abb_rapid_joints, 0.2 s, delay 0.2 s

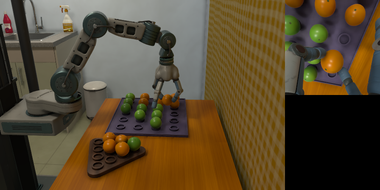R joints 21 -32 25 87 -3 66 44, 636 35 112, 3 3 -100, 87 -50 1, 43, tips 0 -31 157, 110 0 149, 0 31 157, -110 0 149. Torso joints 464. Base. Camera 650 -1096 580, -10 92 -37, 99 10 -3
MoveAbsJ [21.0,-32.3,25.2,86.9,-3.3,66.1,44.2], vmax, fine, tool0;
g_MoveTo 43.0;
Set_thumb [0.0,-30.9,156.9];
Set_index [110.4,0.0,148.9];
Set_middle [0.0,31.1,156.9];
Set_ring [-109.7,0.0,149.0];
Set_torso [464.3];
Set_base [0.0,0.0,0.0];

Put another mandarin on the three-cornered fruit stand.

MoveAbsJ [32.3,-34.0,8.4,108.5,-9.2,58.2,49.3], vmax, fine, tool0;
g_MoveTo 28.4;
Set_thumb [0.0,-25.9,155.3];
Set_index [103.4,0.0,152.9];
Set_middle [0.0,23.8,154.6];
Set_ring [-99.8,0.0,154.2];
